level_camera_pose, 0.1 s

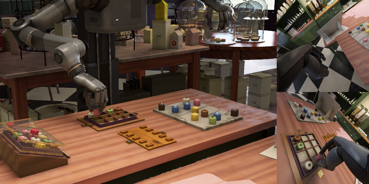R -156 448 1403, 1 100 0, 92 -1 -39, 9, tips 16 28 123, 25 62 125, 6 45 65, -13 42 58. L 354 215 1888, 0 100 0, -72 0 70, 32, tips 17 -23 124, 26 -71 125, 6 -71 124, -15 -72 121. Camera 506, 0 27 96, 100 1 0
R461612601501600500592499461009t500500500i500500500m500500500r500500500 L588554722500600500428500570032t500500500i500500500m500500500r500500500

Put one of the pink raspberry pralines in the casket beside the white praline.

R461615600501600500592499461000t501506499i499494498r500499501 L589554722
